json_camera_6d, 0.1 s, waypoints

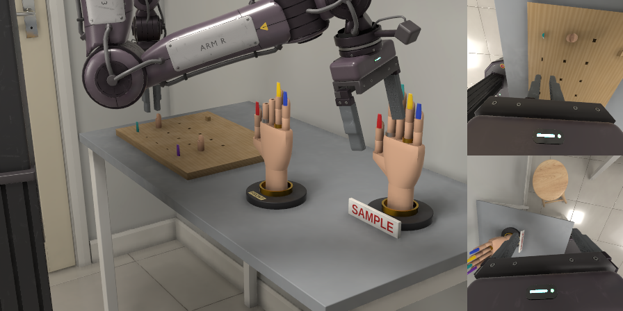R 221 -44 1057, 27 91 32, -64 42 -64, 110. L -214 -129 1821, 2 94 34, 85 -20 49, 18. Base. Camera 1346, -2 -94 -34
{"right": {"position": [0.221, -0.044, 1.057], "rotation": [0.716, 0.034, -0.697, -0.644, 0.416, -0.641], "gripper": 0.110}, "left": {"position": [-0.214, -0.129, 1.821], "rotation": [-0.529, -0.274, 0.803, 0.848, -0.196, 0.492], "gripper": 0.018}, "base": [0.000, 0.000, 0.000]}

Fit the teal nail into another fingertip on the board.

{"right": {"position": [0.221, -0.044, 1.057], "rotation": [0.716, 0.037, -0.697, -0.644, 0.419, -0.640], "gripper": 0.110}, "left": {"position": [-0.254, -0.116, 1.879], "rotation": [-0.529, -0.272, 0.804, 0.848, -0.196, 0.492], "gripper": 0.018}, "base": [-0.001, 0.000, 0.000]}
